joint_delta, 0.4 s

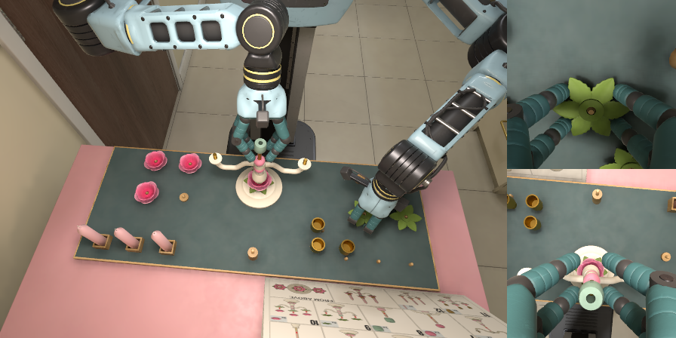R joints 87 25 -80 109 -111 95 -14, 472 -24 210, 36 2 -93, 9 -100 1, 18, tips 19 -17 131, 19 17 131, -19 17 131, -19 -18 132. L joints 74 45 -90 88 79 -78 14, 510 224 30, 0 0 -100, -87 50 0, 38, tips 19 27 131, 19 -27 131, -19 -27 131, -19 27 131. Torso joints 687. Base. Camera 783 -6 696, -48 -5 -87, -9 100 -1

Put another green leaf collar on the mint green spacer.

R499501500502499500501500i500500500m500491498r500511496 L505502503504503492501485t500498500i500506499m500506499r500494498 B500500500
